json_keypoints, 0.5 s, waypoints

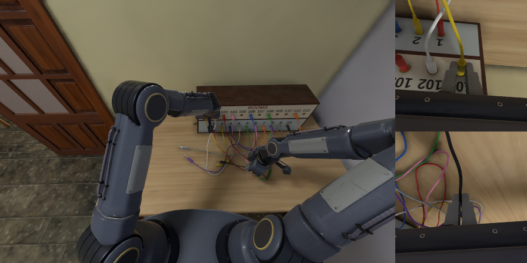R 355 -224 112, 13 23 -97, -88 47 0, 3. L 611 -44 165, 49 1 -87, -3 100 0, 13. Base. Head 0 52. Camera 48 -1 773, 61 0 -79, 0 -100 0
{"right": {"points": [340.4, -251.7, 227.9, 365.5, -229.5, 112.1, 345.3, -218.6, 112.0]}, "left": {"points": [551.9, -45.5, 269.0, 610.7, -27.4, 164.6, 611.6, -60.1, 164.6]}, "base": [0.0, 0.0, 0.000], "head": [0.001, 0.909]}

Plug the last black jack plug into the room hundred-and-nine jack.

{"right": {"points": [339.7, -251.7, 228.1, 363.6, -228.8, 112.3, 346.0, -219.4, 112.2]}, "left": {"points": [551.3, -45.5, 268.8, 611.0, -19.5, 165.1, 612.2, -68.1, 165.0]}, "base": [-0.3, 0.0, 0.000]}
